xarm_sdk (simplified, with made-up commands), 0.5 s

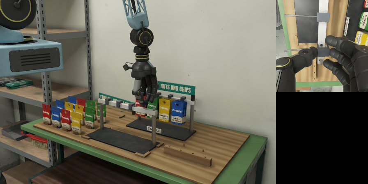R 625 49 236, 7 2 -100, 96 28 7, 22, tips 0 -20 175, 30 15 176, 0 26 179, -30 15 176. Camera -186 -925 614, 60 75 -26, 78 -62 0
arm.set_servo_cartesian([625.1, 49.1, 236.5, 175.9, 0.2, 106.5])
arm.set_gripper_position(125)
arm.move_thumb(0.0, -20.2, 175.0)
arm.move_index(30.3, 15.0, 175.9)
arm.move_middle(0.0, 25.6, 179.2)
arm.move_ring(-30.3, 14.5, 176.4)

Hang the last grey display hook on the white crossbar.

arm.set_servo_cartesian([622.7, 47.8, 222.5, 173.6, 0.2, 106.0])
arm.set_gripper_position(43)
arm.move_thumb(0.0, -12.2, 172.1)
arm.move_index(30.3, 14.9, 176.0)
arm.move_middle(0.0, 11.7, 175.2)
arm.move_ring(-30.3, 15.3, 176.5)
